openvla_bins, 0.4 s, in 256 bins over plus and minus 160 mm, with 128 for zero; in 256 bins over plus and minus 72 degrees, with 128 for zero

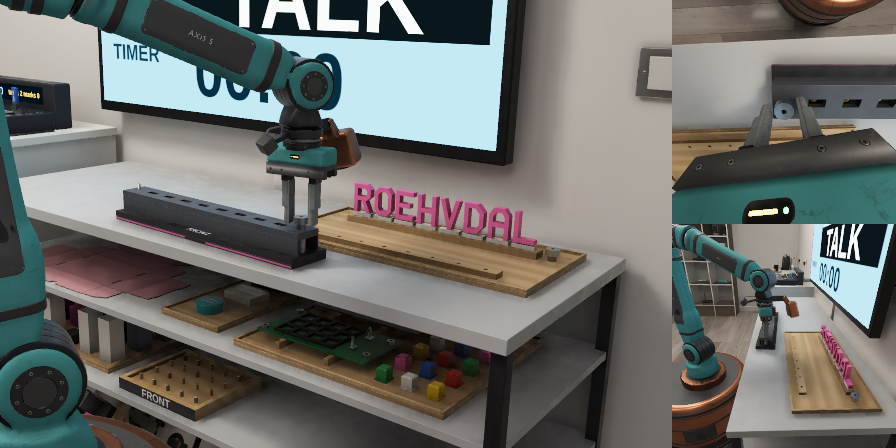R -59 -12 1356, -2 97 25, -90 -13 42, 34. Base. Camera 416, 3 -97 -25

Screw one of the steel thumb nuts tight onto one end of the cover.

128 128 128 130 54 108 79 128 128 128
